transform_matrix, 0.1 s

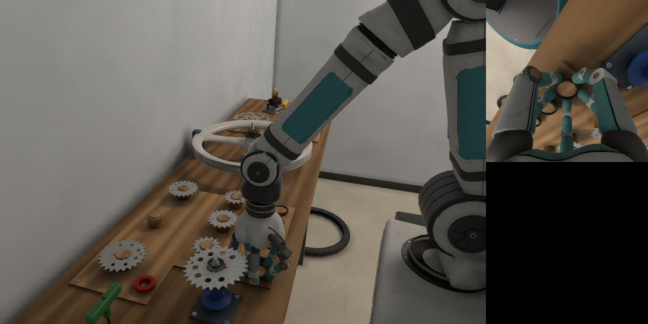R 397 52 15, 0 0 -100, 99 -11 0, 40, tips 0 -28 146, 26 -8 146, 16 22 146, -17 22 146, -27 -9 146. Camera 200 604 553, 35 -83 -44, -91 -40 2
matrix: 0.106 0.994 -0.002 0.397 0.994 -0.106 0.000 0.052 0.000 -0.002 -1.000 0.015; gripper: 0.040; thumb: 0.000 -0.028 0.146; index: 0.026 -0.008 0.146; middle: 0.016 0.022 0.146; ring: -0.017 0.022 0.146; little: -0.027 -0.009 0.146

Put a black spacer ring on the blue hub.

matrix: 0.106 0.994 -0.002 0.396 0.994 -0.106 0.000 0.053 0.000 -0.002 -1.000 0.018; gripper: 0.025; thumb: 0.000 -0.027 0.145; index: 0.022 -0.007 0.145; middle: 0.014 0.020 0.145; ring: -0.014 0.020 0.145; little: -0.023 -0.007 0.145
